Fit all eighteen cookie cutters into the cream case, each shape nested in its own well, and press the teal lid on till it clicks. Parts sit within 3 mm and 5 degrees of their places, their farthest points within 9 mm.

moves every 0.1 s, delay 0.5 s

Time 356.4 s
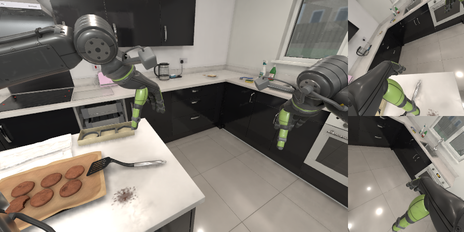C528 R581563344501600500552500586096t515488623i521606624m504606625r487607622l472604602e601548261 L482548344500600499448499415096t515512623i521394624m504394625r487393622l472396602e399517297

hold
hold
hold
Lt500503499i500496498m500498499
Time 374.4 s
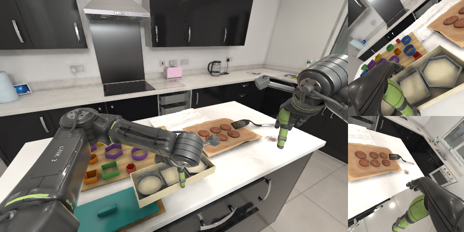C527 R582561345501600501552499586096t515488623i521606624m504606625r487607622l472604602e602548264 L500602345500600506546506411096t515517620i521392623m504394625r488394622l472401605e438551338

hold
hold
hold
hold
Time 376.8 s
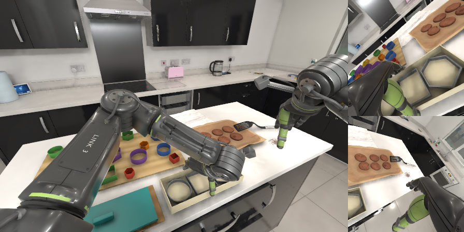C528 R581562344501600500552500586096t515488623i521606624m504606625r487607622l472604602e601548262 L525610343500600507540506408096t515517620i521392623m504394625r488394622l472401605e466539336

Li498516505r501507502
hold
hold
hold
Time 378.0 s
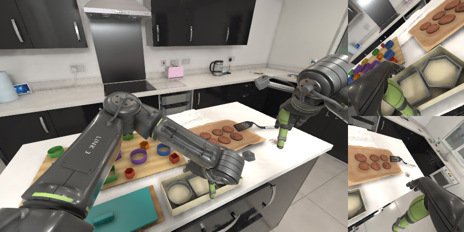C528 R581562344501600500552500586096t515488623i521606624m504606625r487607622l472604602e601548262 L525612343500600507540506408096t515517620i521392623m504394625r488394622l472401605e466540336

L499500499
L499500499
L500500498
L500501498
L500501499
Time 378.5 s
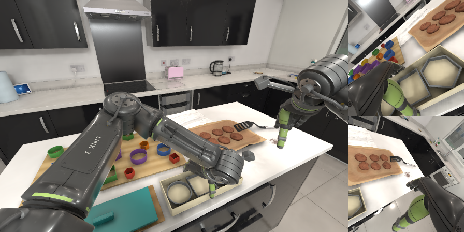C528 R581562344501600500552500586096t515488623i521606624m504606625r487607622l472604602e601548262 L525613343500600507540506408096t515517620i521392623m504394625r488394622l472401605e466540336

L500500499
L500498499
hold
Li500516504r500506501
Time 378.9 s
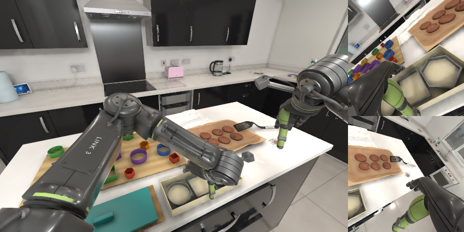C528 R581562344501600500552500586096t515488623i521606624m504606625r487607622l472604602e601548262 L525614343500600507540506408096t515517620i521392623m504394625r488394622l472401605e466541336

L499498498
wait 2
L500499499t498490502i500509503m500505500r500503501
Lt500498500i500501500m500501500r500501500
Lt500502499i500498499m500498499r500498499l500499499
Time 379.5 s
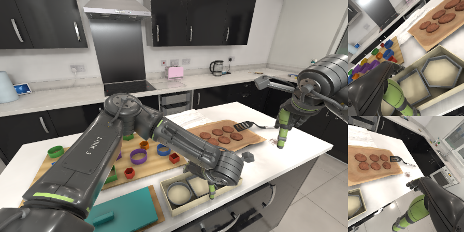C528 R581562344501600500552500586096t515488623i521606624m504606625r487607622l472604602e601548262 L525614343500600507540506408096t515517620i521392623m504394625r488394622l472401605e466541336

Lt500504498i500494497m500496498r500496498l500497498
Lt500505497i500489493m500488493r500489494l500490494
Lt504509494i500486491m500487493r500492495l500486491
Lt499508495i500491493m500491494r500492494l500488492
Lt499501498i500495495m500496497r500494496l500492494
Lt498497501l499495496
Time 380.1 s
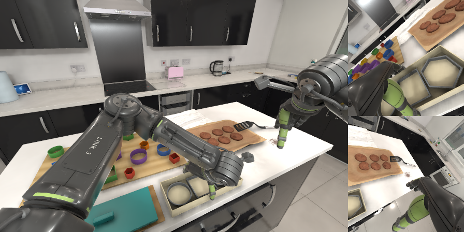C528 R581562344501600500552500586096t515488623i521606624m504606625r487607622l472604602e601548262 L525614343500600507540506408096t515521618i521391623m504393624r488392621l472400605e467541336

Li500500499
hold
hold
L499496499
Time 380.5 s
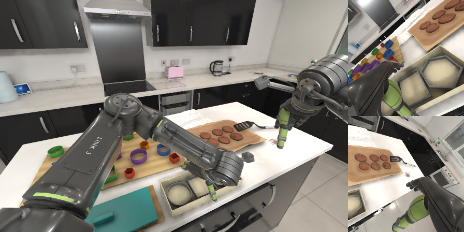C528 R581562344501600500552500586096t515488623i521606624m504606625r487607622l472604602e601548262 L525614343500600507540506408096t516529614i521381617m504381617r488382614l472386595e466541336

L499490499
L500481499
L499470501
L497468503
L496477507
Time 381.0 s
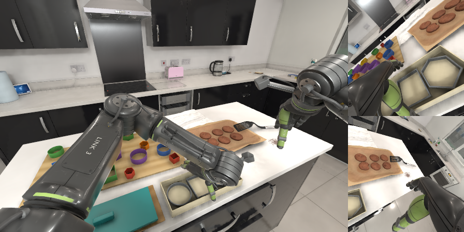C528 R581562344501600500552500586096t515488623i521606624m504606625r487607622l472604602e601548262 L525614343500600507540506408096t515526615i521381616m504380617r488379613l471383593e466541336

L496489508
L498496505
hold
hold
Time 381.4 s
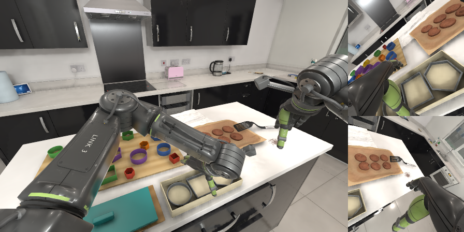C528 R581562344501600500552500586096t515488623i521606624m504606625r487607622l472604602e601548262 L524604344500600507540506408096t515526615i521381616m504380617r488379613l471383593e463536335

hold
hold
Lt500498502i501503503m500502501r500505502l500501500
Lt502494505i502507506m501506504r499531505l501515510
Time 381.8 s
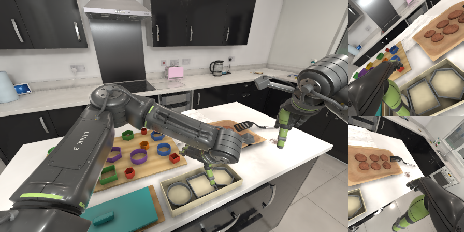C528 R581562344501600500552500586096t515488623i521606624m504606625r487607622l472604602e601548262 L523600346500600507540506408096t515526615i521381616m504380617r488379613l471383593e461535335

Lt501490507i502510507m502510507r501570485l504550512
Lt502489506i502511506m502511507r502571460l507572488
Lt500492504m501508505r502545452l506560460
Lt499495502r501514469l504528457
Lr500501488l500504476
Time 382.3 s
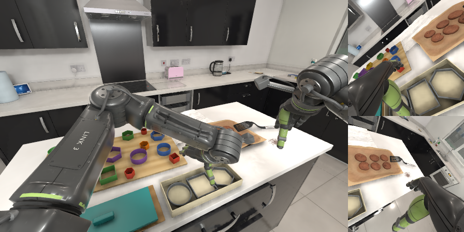C528 R581562344501600500552500586096t515488623i521606624m504606625r487607622l472604602e601548262 L523600346500600507540506408096t516524617i522383618m504382618r488388616l472387595e461535335

Lt499499500r500501495l500500492
R501499496500499500500 L499499499500501500500t499490501i500510501m500510500r501500496
R503498491500497500500 L498499501500503500500t499487501i500512501m500513500l501500498
R507498482500494500500 L496499503500506500500t500486501i500513500m500512500
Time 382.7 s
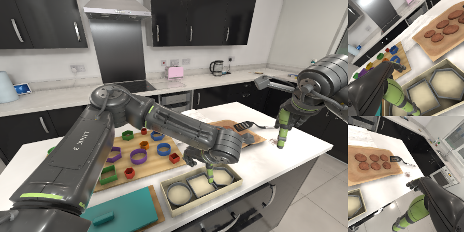C528 R581562344501600500552500586096t515488623i521606624m504606625r487607622l472604602e601548262 L523600346500600507540506408096t516513623i524393624m506393625r490459572l479461568e461535335

R512497469500490500500 L494498505500510500500i500512500m500512500e484498500
R517497458500486500500 L492498508500513500500i500513500m500512500e479497499
R520496451501483501500 L490498510500516500500i500513500m500512500
R520496448500481501500 L489499511499517500500t500497498i500506500m500512500
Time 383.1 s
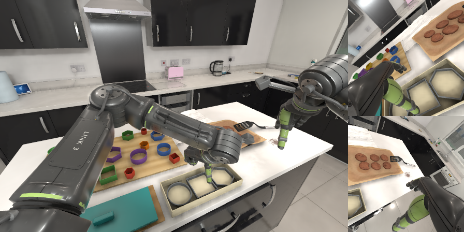C528 R582562343501600500550500587096t515488623i521606624m504606625r487607622l472604602e603548260 L523600347500600507538506408088t515505624i524403626m506401625r490460567l478461560e460535335

R520495448500481500500 L489499512499518500500t500490500i500505500m500505500
R521496449500481500500 L488499513500518500500t500488500i500503500m500505500
R521496449499482501500 L488499512500518501500t500498500i500502500
R519496452499483501500 L488499512500517501500t500493500i500506500m500506499r500500498l500500498
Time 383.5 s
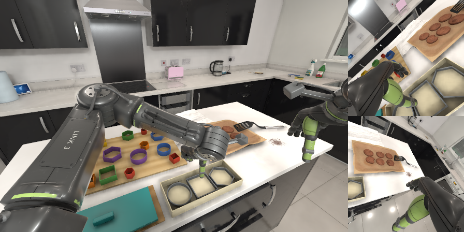C528 R589561326501600501532499595096t515488623i521606624m504606625r487607622l472604602e615553247 L520600351501600506519505402064t515496625i524418625m506416625r491460566l479461560e450534335

R516497459500485500500 L489499512500517500500t499500500i500501500m500501500r499500500l500501500
R513497467500488500500 L489500512500518500500t500490499i500504500m500504499r500500499l500500499e474506492
R508497478499492500500 L488500512499518501500t500498500i500498500m501498500r500500501l500500501
R504498488499495500500 L488500512499518501500
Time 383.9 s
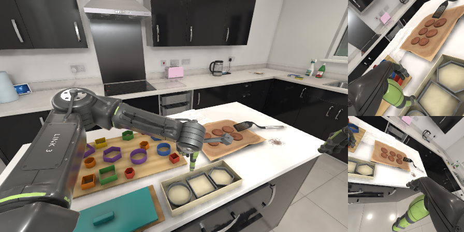C527 R598560304500600501504499600096t515488623i521606624m504606625r487607622l472604602e626557226 L515600356502600504492504400048t515486625i524423625m506423625r491460566l479461560e436537334

R501499495 L488501512499518501500
L488501513499518501500
L488501512500518501500
L489502511500517500500
